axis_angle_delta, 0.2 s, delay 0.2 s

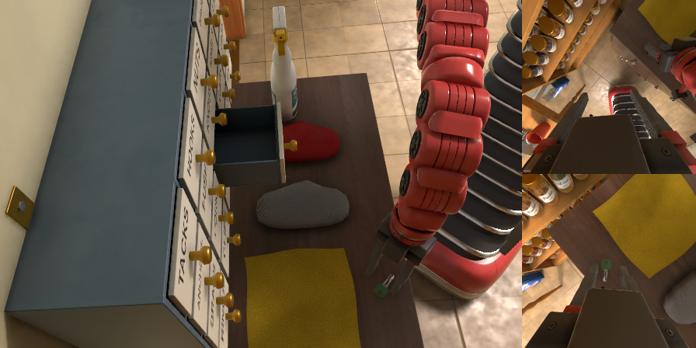R 738 7 44, 30 2 -95, 2 -100 -1, 40. L 655 170 224, 0 0 -100, 0 -100 0, 80. Camera 1035 86 834, -33 -42 -84, -69 72 -9

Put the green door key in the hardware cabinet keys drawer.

right position: 0.5 0.7 -1.7; rotation: -0.31 -0.94 0.12 3.0
left position: 0.0 0.0 0.0
